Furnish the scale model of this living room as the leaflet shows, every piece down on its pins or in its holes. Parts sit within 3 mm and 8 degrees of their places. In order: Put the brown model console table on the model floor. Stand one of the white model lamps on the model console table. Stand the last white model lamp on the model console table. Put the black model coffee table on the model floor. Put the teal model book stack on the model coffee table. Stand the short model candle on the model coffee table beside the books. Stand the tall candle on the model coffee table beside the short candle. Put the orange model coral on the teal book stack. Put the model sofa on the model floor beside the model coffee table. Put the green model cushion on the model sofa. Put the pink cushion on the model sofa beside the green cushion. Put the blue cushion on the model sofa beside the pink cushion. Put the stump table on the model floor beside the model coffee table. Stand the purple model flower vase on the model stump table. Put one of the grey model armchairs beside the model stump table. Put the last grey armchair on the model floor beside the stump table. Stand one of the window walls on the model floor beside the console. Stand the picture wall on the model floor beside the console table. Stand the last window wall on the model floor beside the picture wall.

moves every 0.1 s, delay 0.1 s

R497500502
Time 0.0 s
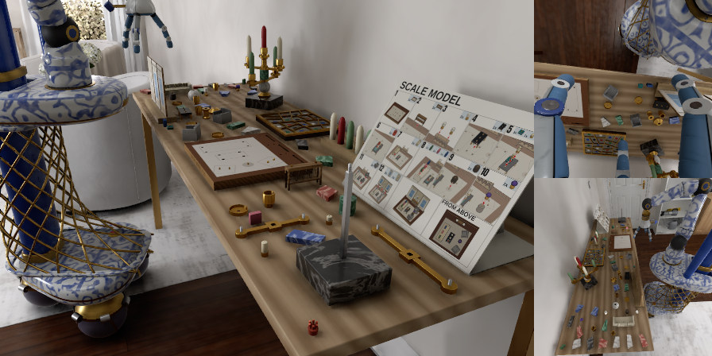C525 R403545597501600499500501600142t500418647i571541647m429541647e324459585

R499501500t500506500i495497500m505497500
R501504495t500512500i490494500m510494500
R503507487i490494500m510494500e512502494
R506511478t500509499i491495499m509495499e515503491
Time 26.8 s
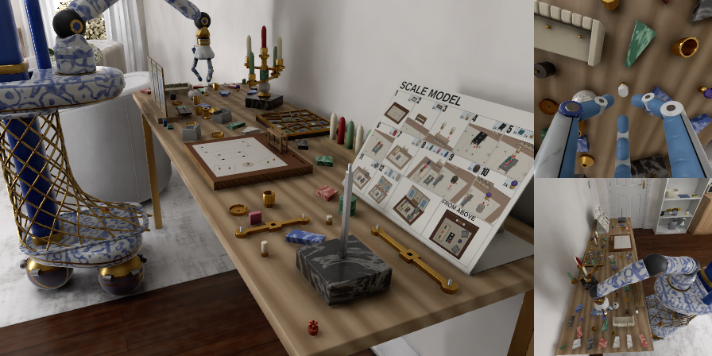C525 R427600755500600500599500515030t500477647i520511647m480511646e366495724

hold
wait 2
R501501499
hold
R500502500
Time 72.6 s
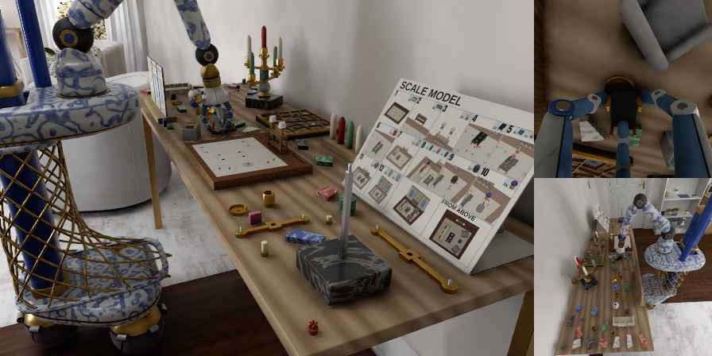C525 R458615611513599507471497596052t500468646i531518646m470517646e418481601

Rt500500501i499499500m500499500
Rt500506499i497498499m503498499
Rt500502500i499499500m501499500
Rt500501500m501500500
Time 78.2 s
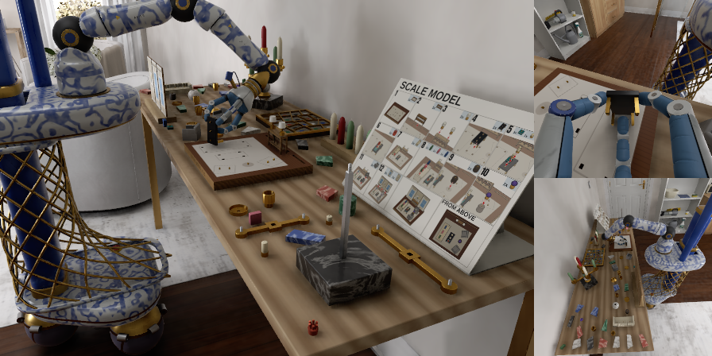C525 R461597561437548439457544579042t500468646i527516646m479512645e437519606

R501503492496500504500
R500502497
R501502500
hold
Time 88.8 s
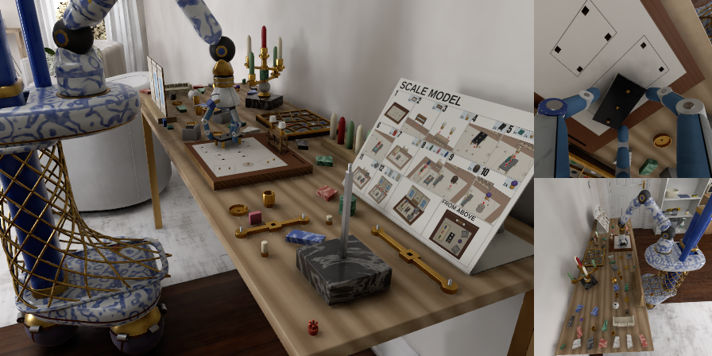C525 R468607566501600500435501576068t500458647i537521647m464521647e417481573

hold
Rt500504499i497498499m503498499
Rt500505499i496497499m503497499
Rt500507498i496495499m503495499
Rt500507498i495494499m504494499
Rt500508497m504494498
Rt500509497i496493498m504494498
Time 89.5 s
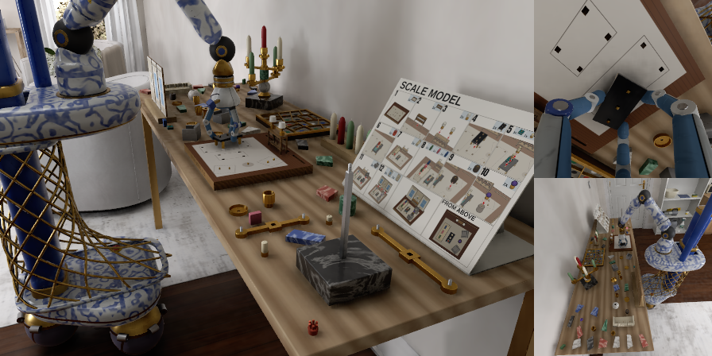C525 R468607566501600500435501576057t500463647i531519647m469518647e417481573

hold
hold
R500499502
R500496502
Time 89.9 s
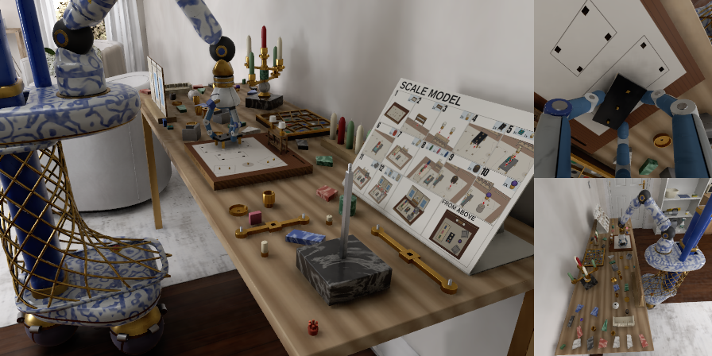C525 R468607566501600500435501576056t500463646i531518646m469518646e417481573

R501491500500501500500
R502487498500502500500
R503485491500504501500
R505487482500507501500
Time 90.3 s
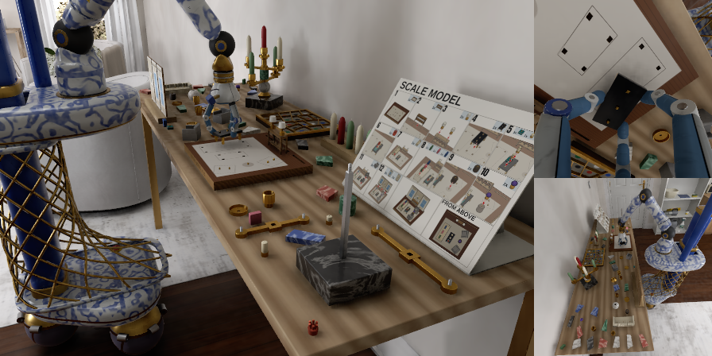C525 R468602565501600500436501577056t500463646i531518646m469518646e414479573

R508492472500511501500
R510498466499513501500
R510504468499513500500
R508509473500511500500
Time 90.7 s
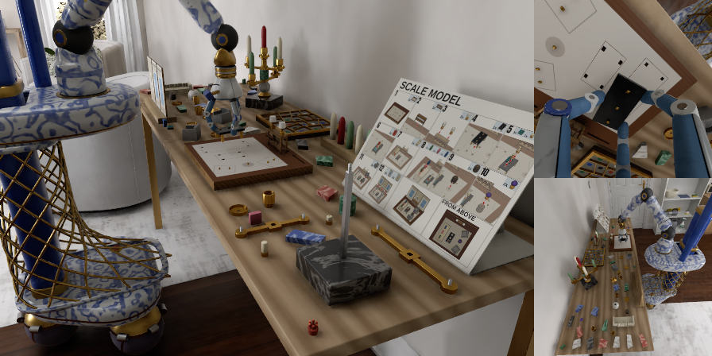C525 R471598553500600500449500586056t500463646i531518646m469518646e413480568

R505512481500507500500
R504514490499504500500
R502512497499502500500
R501509500
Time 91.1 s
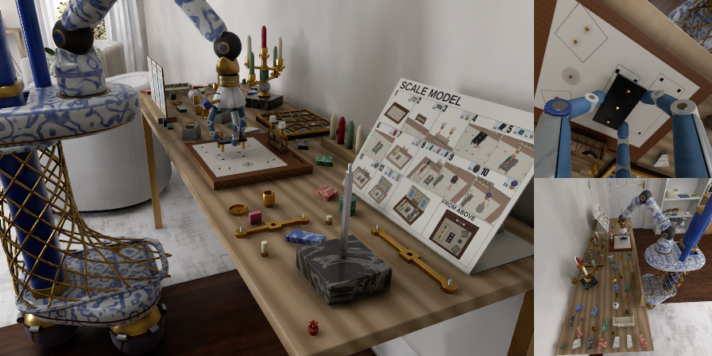C525 R473602544500600500460500591056t500463646i531518646m469518646e416485564

hold
hold
hold
hold
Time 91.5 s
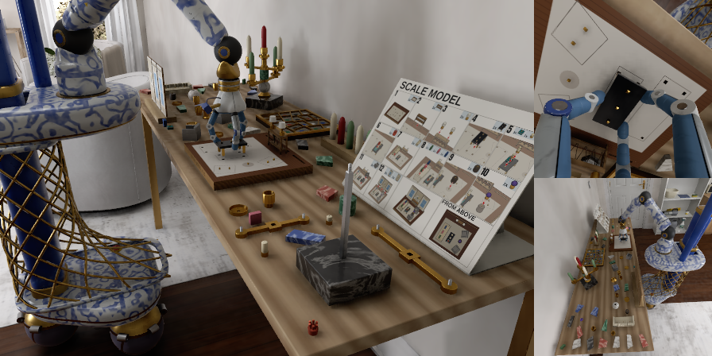C525 R473604543500600500460500592056t500463646i531518646m469518646e417486563

hold
R500501502
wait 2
R501504502
R500506502
R500507502500501499500
R500508502
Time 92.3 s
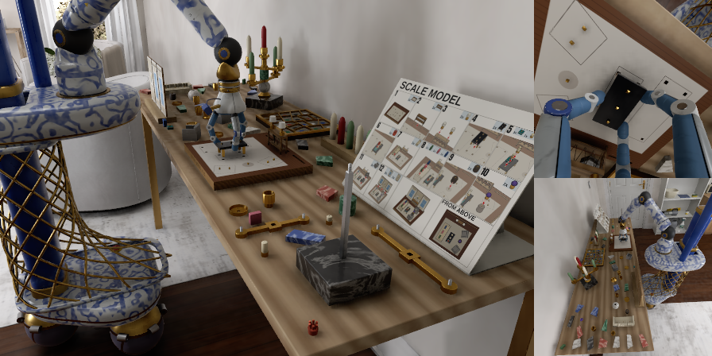C525 R473606543500600500460500592056t500463646i531518646m469518646e417486563

R501507501
R501505501
R500503502
hold
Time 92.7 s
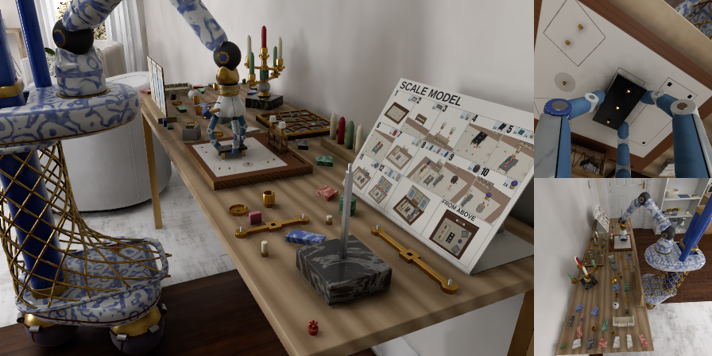C525 R473608543501600500461500592056t500463646i531518646m469518646e418487563

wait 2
Rt500488500i512507500m488507500
Rt500481499i514508500m486508500
Rt500477498i515509499m485509499
Rt500493500i506504500m493504500
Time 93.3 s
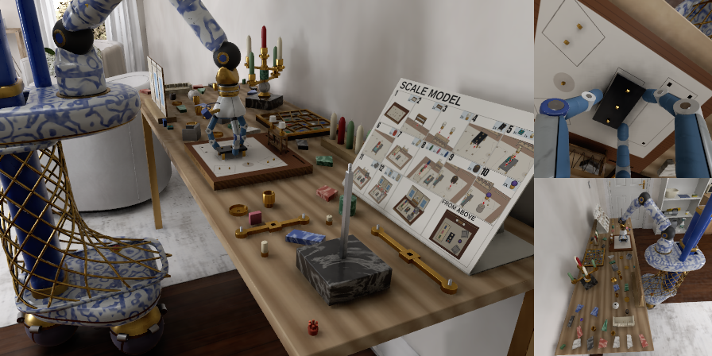C525 R473608543501600500461500592072t500455646i538522646m462522646e418487563

Rt500506501i499499500m501499500
Rt500511502i495497501m505497501
Rt500508501
Rt500504500i497498500
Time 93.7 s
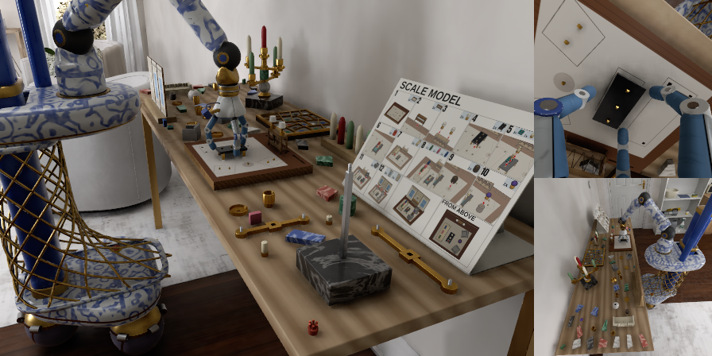C525 R473608543501600500461500592082t500451646i542524646m458524646e418487563

Rm502499500
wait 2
R500499502
R500496502
R500489502e495496493
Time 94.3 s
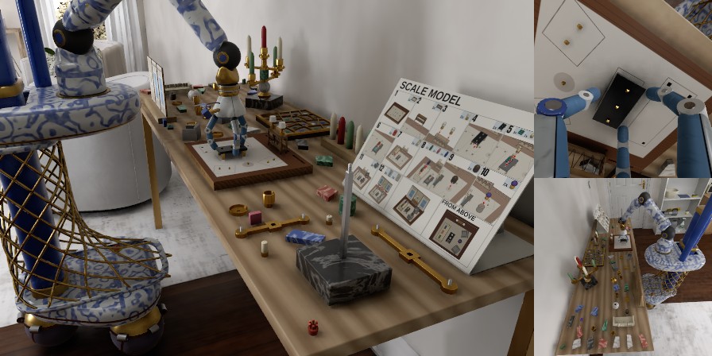C525 R473608543501600500461500592074t500455646i539523646m461523647e418487563

R500483504500499500500
R498481512500498500500
R494482520500497501500
R491488530500495501500
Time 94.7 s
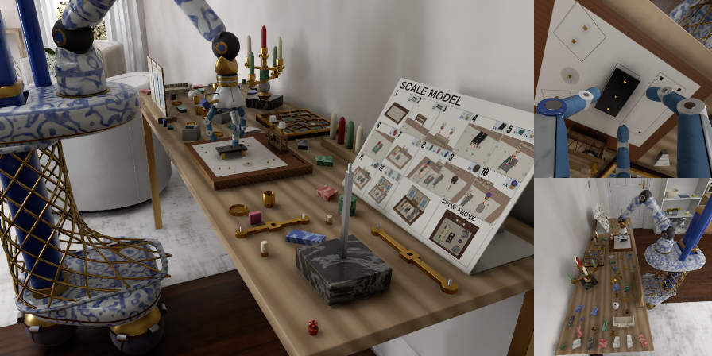C525 R472601545501600500459500591074t500455646i539523646m461523647e415482566

R488496539500493500500
R486500545499492500500
R485502548500492501500
R484503549500492501500
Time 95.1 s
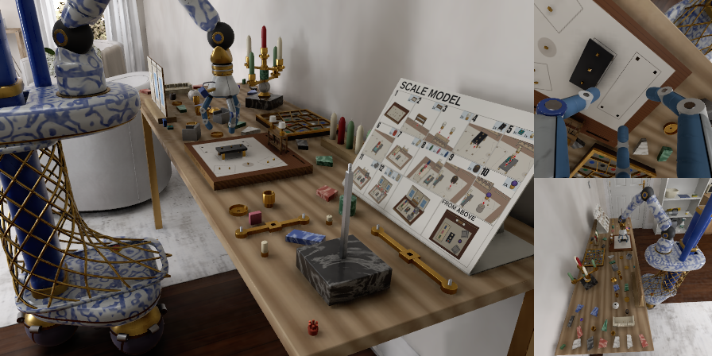C525 R467597561501600499451501587074t500455646i539523646m461523647e411476573

R484503547500492500500
R486503543500493500500
R489503537500494501500
R493503527500496501500
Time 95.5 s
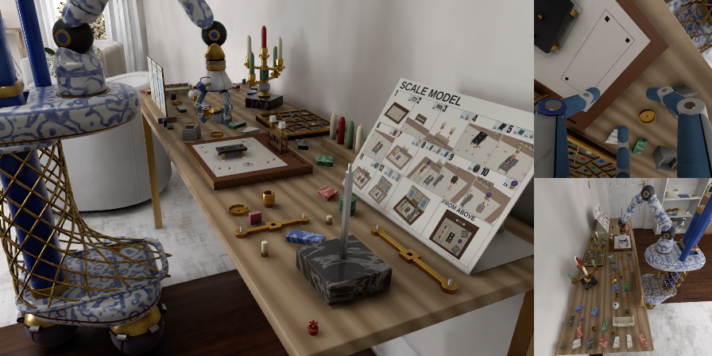C525 R461598581501600499441501581074t500455646i539523646m461523647e410472583

R495502516500498501500
R498502508
R500502504501499500500
hold
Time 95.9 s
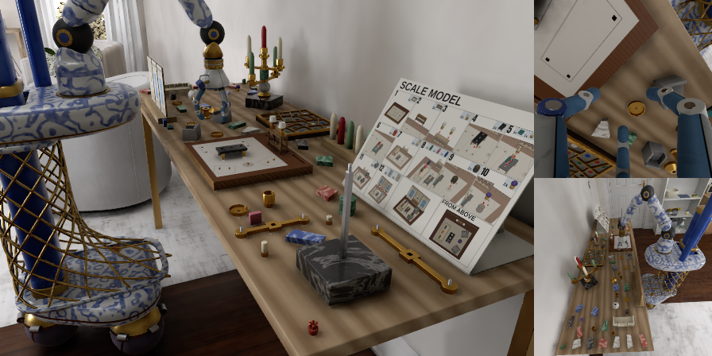C525 R458598589501600499438501578074t500455646i539523646m461523647e409472586

R501501501500500500500
B499500500
R501502502 B491501500
B477504500
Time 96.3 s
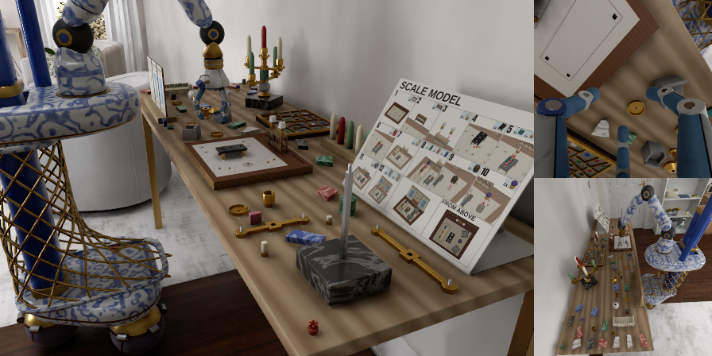C525 R458598589501600500437501578074t500455646i539523646m461523647e409472586

B463506501
B453507501
B450507501
B453507501
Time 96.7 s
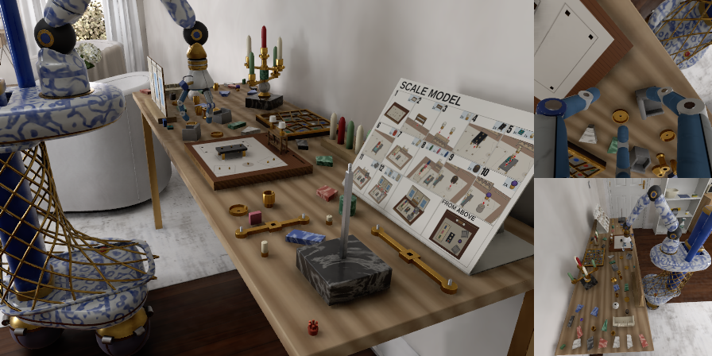C525 R444598586501600500437501578074t500455646i539523646m461523647e395472582

B463506501
B477504500
hold
hold
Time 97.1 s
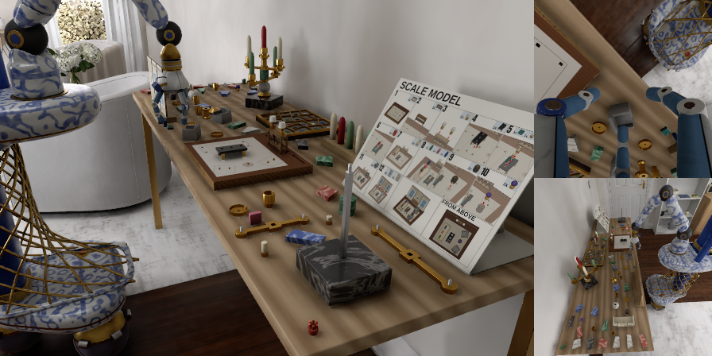C525 R427598582501600500437501578074t500455646i539523646m461523647e378472578

R499502508500499500500t500501500i499500500 B500500500
R495502515500498500500t500506500i494497500m506497500
R491503525500496500500t500512500i490494500m510494500
R489506535500495500500t500512500i490494500m510494500
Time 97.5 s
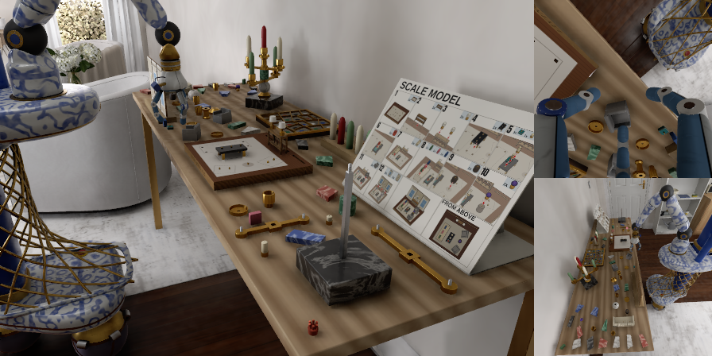C525 R426598584501600500436501577072t500456646i538522646m462522647e378471580

R486506543499494501500t500512500i490494500m510494500
R484506550499492501500t500505500i496498500m504497500
R484507552500492500500t500508498i489494497m511494497
R484506551501492500500t500502500i498499500m502499500
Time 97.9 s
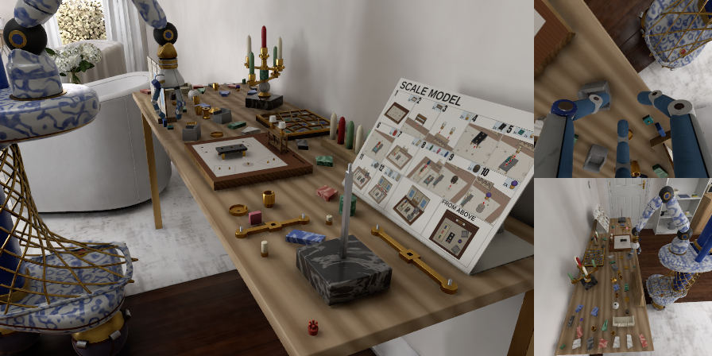C525 R420600603501600499428501570046t500470647i527516647m473516647e377472589

R485505546500493501500t500503500i496498500m504498500
R487505539500494501500t500506498i492495497m508495497
R491505529501496500500t500519492i477486488m524486488
R496503518501497500500t500501500i499499500m501499500
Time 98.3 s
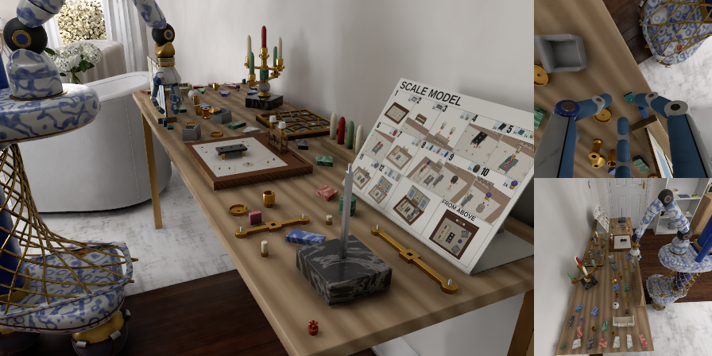C525 R413601623500600499421501562035t500475646i522513646m478513646e377473600

R498502509t500507498i491495497m509495497
R500502503t500489505i513508507m487508507
hold
hold
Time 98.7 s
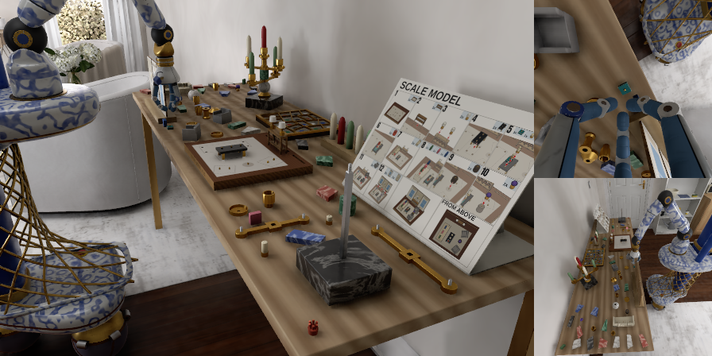C525 R412602627501600500420500559014t500483643i512507642m488507643e377474602

hold
hold
hold
R501503502
hold
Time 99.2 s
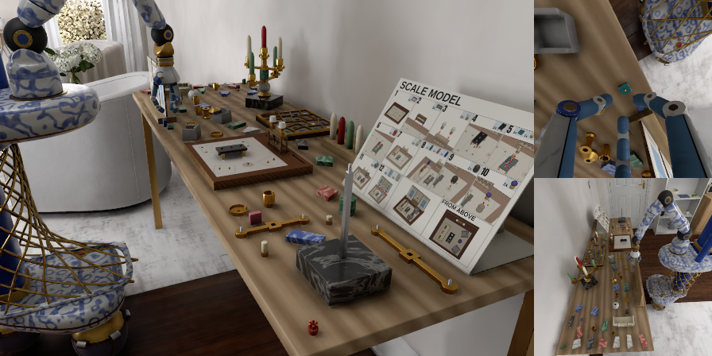C525 R412602627501600501420500559035t500475647i522513647m479513647e377474602

R501502501
hold
hold
R501507502
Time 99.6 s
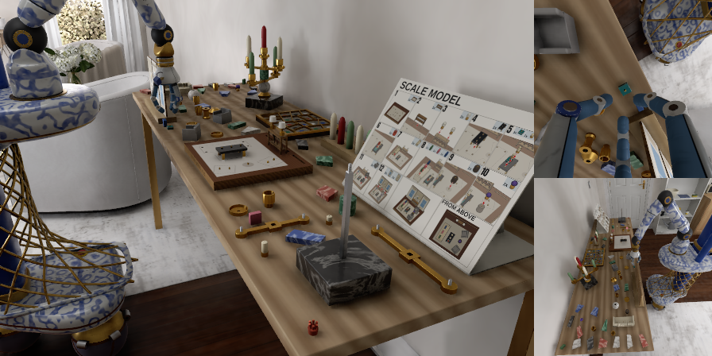C525 R412602627501600501420500559035t500474647i522513647m478513647e377474602

R501514502499501500500
R500521502
R499526502500501500500
R500526501
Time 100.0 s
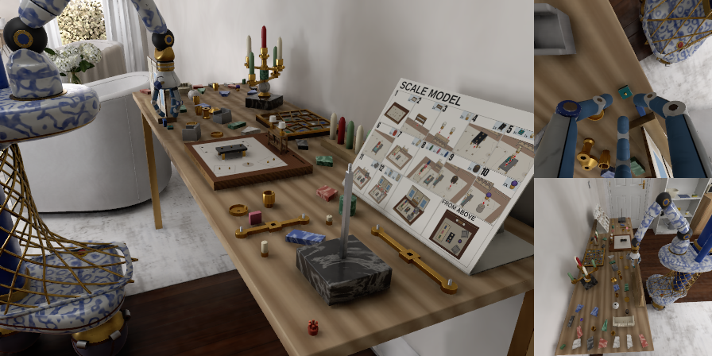C525 R412607627501600500420501560035t500474647i522513647m478513647e379477604

R501522502500501500500
R500517502
R501511501
R501506501
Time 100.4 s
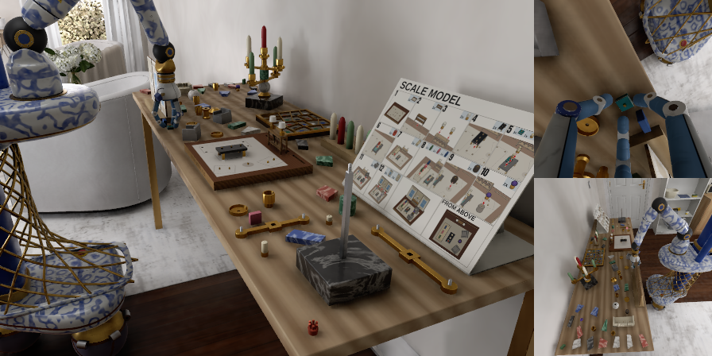C525 R411616627500600500421500561035t500474647i522513647m478513647e384483608

hold
hold
Rt500503500i497499500m503498500
Rt500505500i496497500m505497500
Rt500505500i496497500
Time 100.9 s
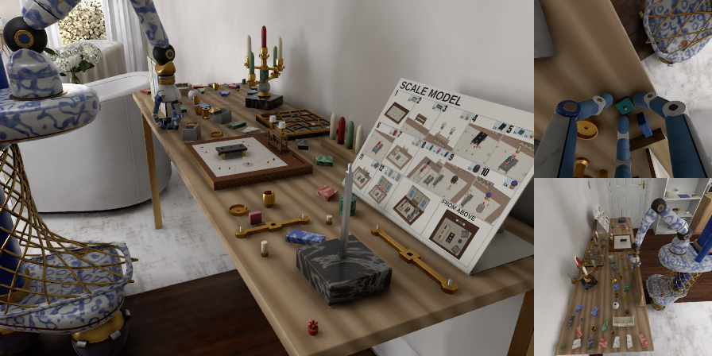C525 R412617627501600500421500561034t500475647i522513647m479513647e384483608

Rt500505500i496497500m505497500
Rt500505500i495498500
Rt500503499i496498498m504497498
Rm504497497
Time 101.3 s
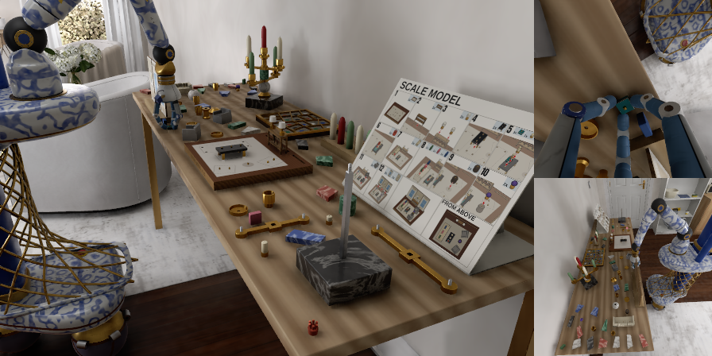C525 R412617627501600500421500561024t500480647i518510647m483510647e384483608

hold
Rm504498498
hold
hold
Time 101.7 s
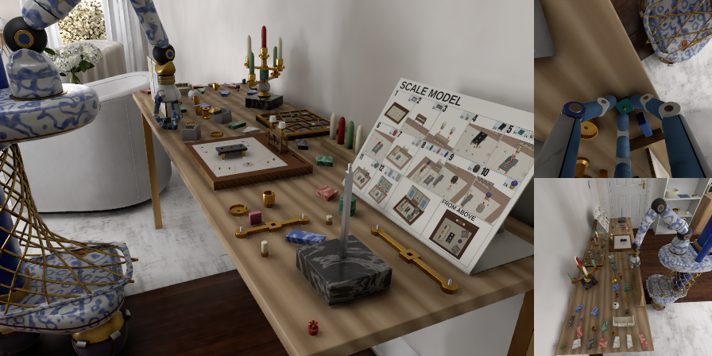C525 R412617627501600500421500561023t500480647i517510646m484509646e384483608

R501500502
R501496502
R501489501
R500482500
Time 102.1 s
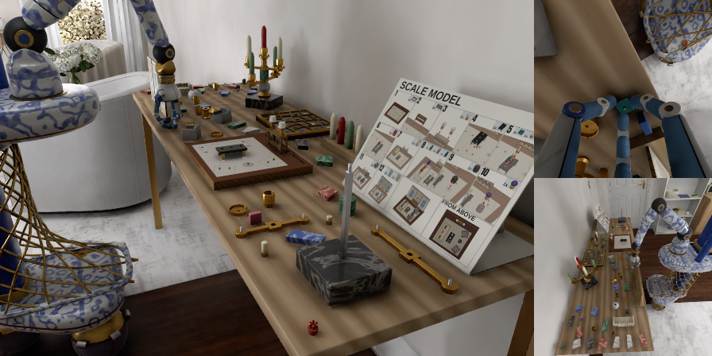C525 R412616627501600500421500561023t500480647i517510646m484509646e384483608

R501476497
R501472493
R501473483e481474468
R500477475
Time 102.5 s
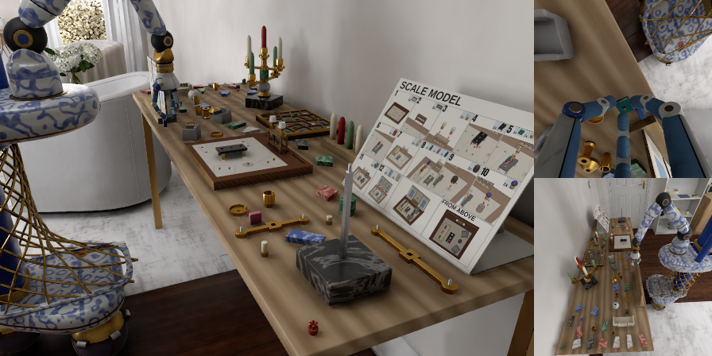C525 R412605625501600500421501561023t500480647i517510646m484509646e378475602

R497482472
R493485473
R484488485500499500500
R476491499t500503498i498497499m503498499
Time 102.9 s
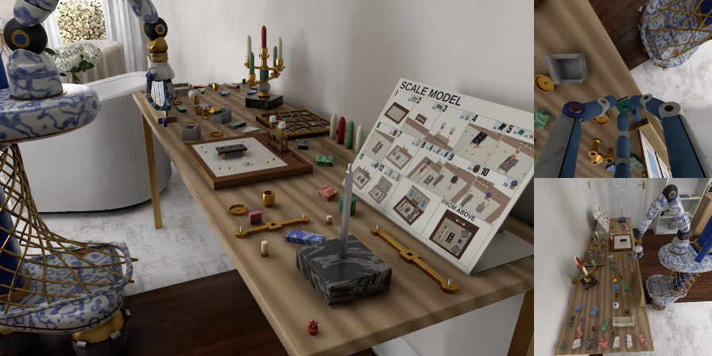C525 R410595612501600500421501561023t500480647i517510646m484509646e371467593

R473493510499499501500
R473495516
R479498514
R487500510
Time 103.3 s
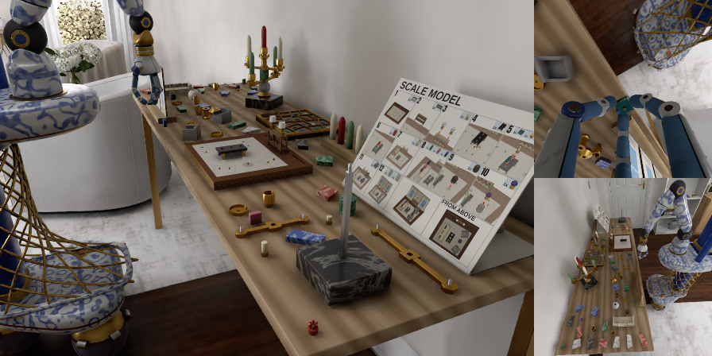C525 R398591615501600500420501560023t500480646i518509646m484510646e362462593

R495501506
hold
R501502502i497499499m503497499
hold
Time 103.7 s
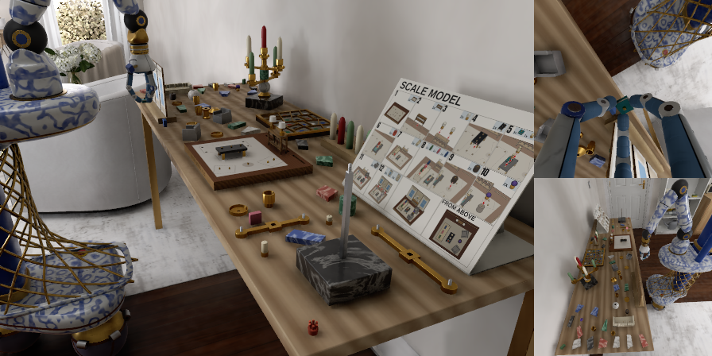C525 R394590617501600500420501560023t500480646i518509646m484510646e360461594

hold
B501496500
B503488500
B505479500
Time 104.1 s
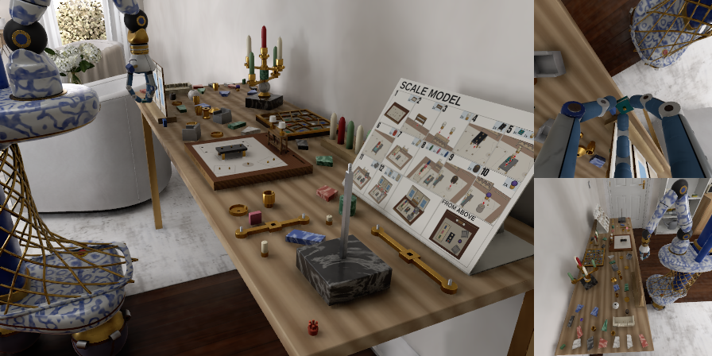C525 R394590616501600500420501560023t500480646i517509646m484509647e360461594

B506472500
B508465500
B510458500
B512452500
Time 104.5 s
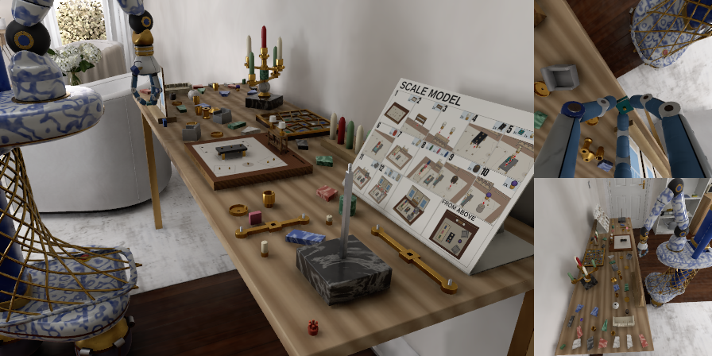C525 R402591607501600500420501560023t500480646i517509646m484509647e367461583

B513448501
B513441500
B514438500
B515437500
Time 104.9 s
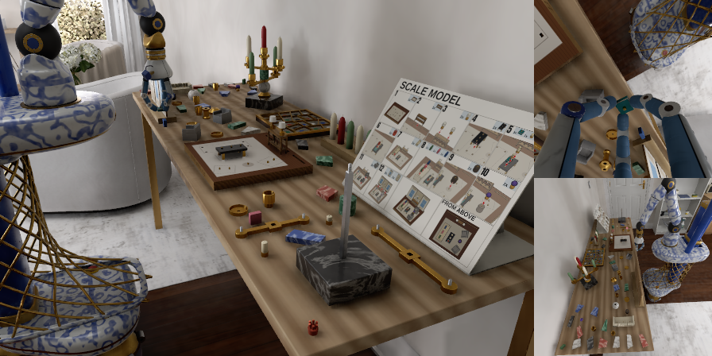C525 R416591587501600500420500560023t500480646i517509646m484509647e380460561

B515437500
B515437500
B514439500
B514441500
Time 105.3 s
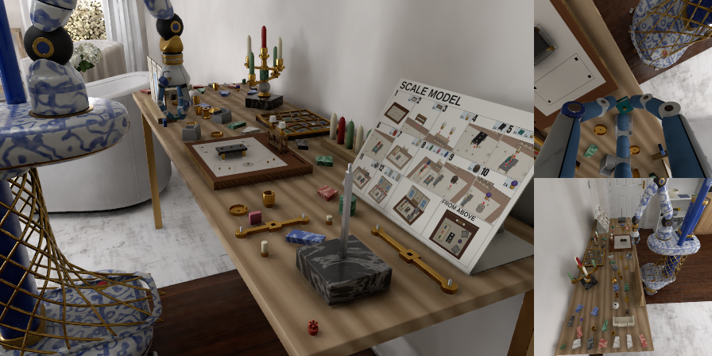C525 R434591564501600500420500560023t500480646i517509646m484509647e398460538

B513444500
B512449500
B511455500
B509462500
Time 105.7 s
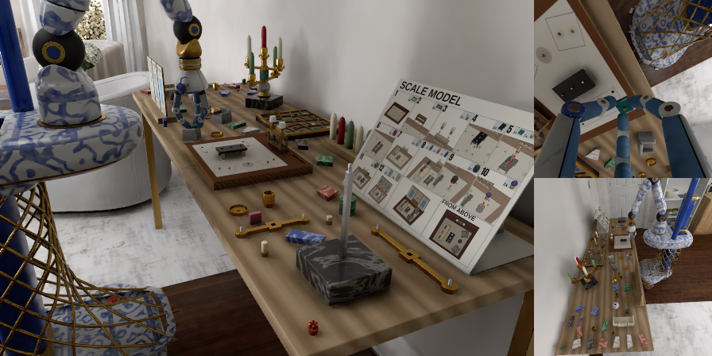C525 R449591543500600500420500560023t500480646i517509646m484509647e413460517

B507469500
B506476500
B504484500
B502493500
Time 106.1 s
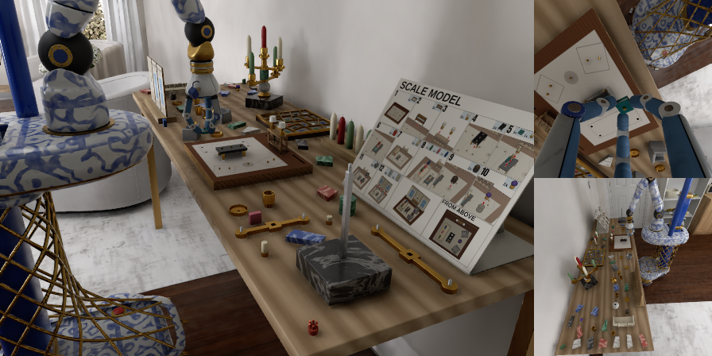C525 R458591531500600500420500560023t500480646i517509646m484509647e422460506

hold
hold
hold
hold
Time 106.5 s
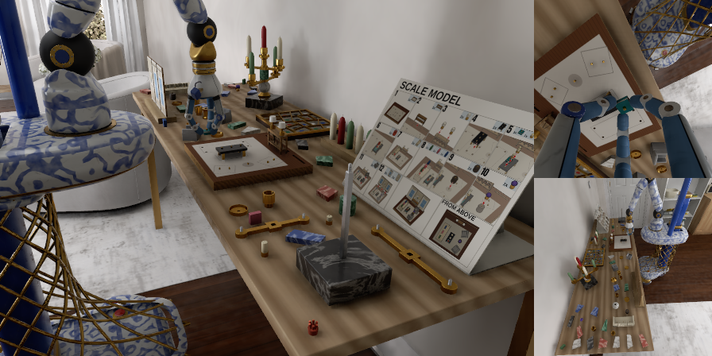C525 R459591530501600500420501560023t500480646i517509646m484509647e423460504

Rt500502500i497499499m504497498
hold
hold
hold
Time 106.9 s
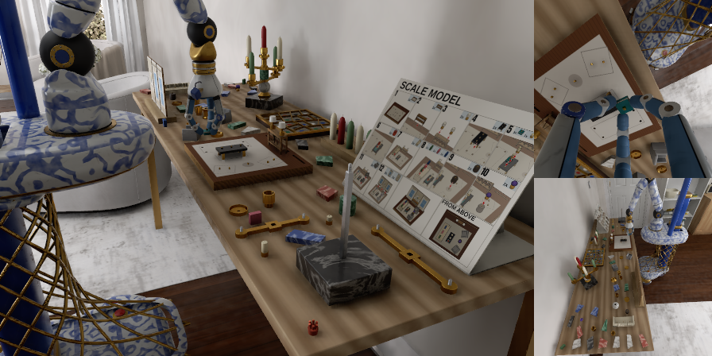C525 R459591530501600500420500560023t500480646i517510646m484509647e423460504

R508503508
R516508516
R519514519
R519518519
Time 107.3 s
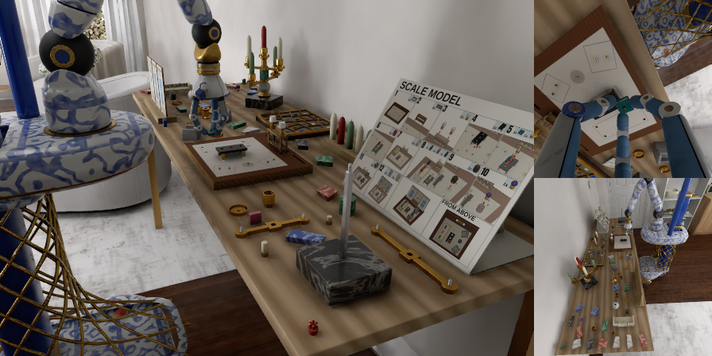C525 R463593534500600500420500560023t500480647i517510646m484509646e427462506

R512518512
R504515504
R500508501
hold
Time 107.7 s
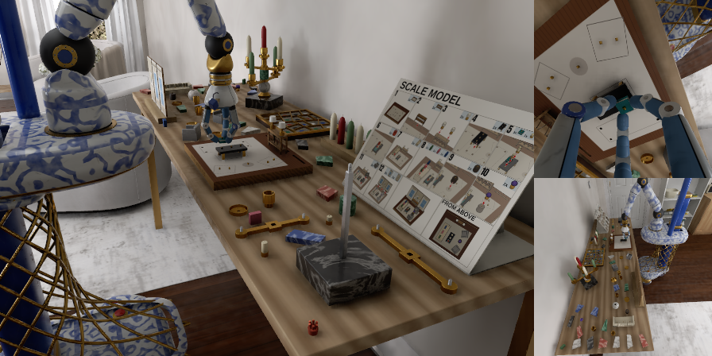C525 R468600539500600500420500560023t500480647i517510646m484509646e436468511

R500500499
Ri498498499
hold
hold
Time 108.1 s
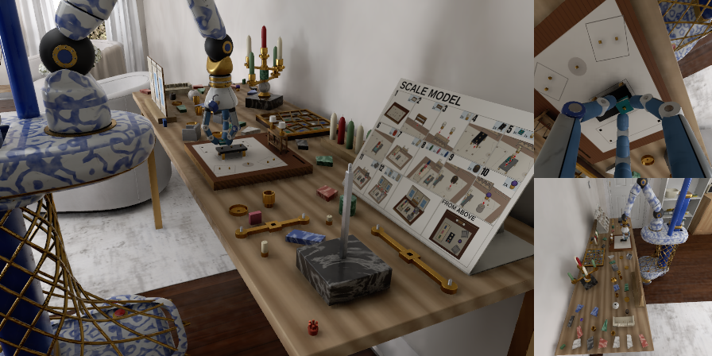C525 R468601539500600500420500560023t500480647i517509646m484509646e436469511

R499499500
R499498499
hold
R500499499
